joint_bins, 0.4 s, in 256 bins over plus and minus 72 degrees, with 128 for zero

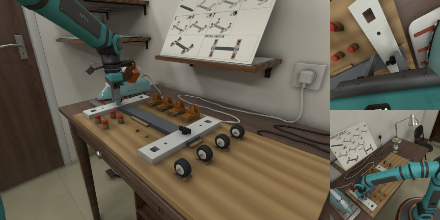R joints -55 1 114 0 65 48, 386 467 818, 0 -1 -100, -13 99 -1, 51. Camera 315 -322 1084, 32 87 -38, 94 -35 -2

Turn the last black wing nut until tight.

134 130 126 128 128 122 120
